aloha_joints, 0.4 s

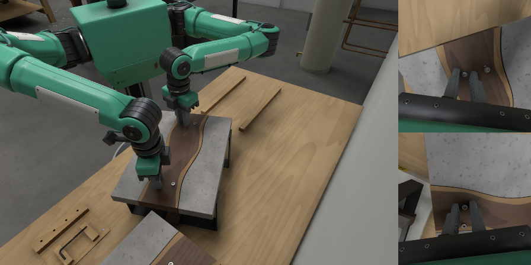R joints 119 24 -129 82 -59 71 166, 675 -165 942, 0 0 -100, -85 53 0, 19. L joints 90 20 -81 106 -88 98 -166, 505 3 942, 0 -1 -100, 95 31 0, 19. Torso joints 536. Base. Camera 1068 -246 1471, -63 34 -69, 52 85 -5
[1.570, 0.349, -1.422, 1.843, -1.532, 1.708, -2.897, 0.17, 2.075, 0.413, -2.243, 1.429, -1.028, 1.234, 2.896, 0.17, 0.536, 0.000, 0.000, 0.000]

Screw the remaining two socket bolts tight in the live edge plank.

[1.587, 0.372, -1.411, 1.823, -1.515, 1.721, -2.681, 0.17, 2.048, 0.391, -2.188, 1.369, -1.038, 1.285, 2.647, 0.17, 0.536, 0.000, 0.000, 0.000]
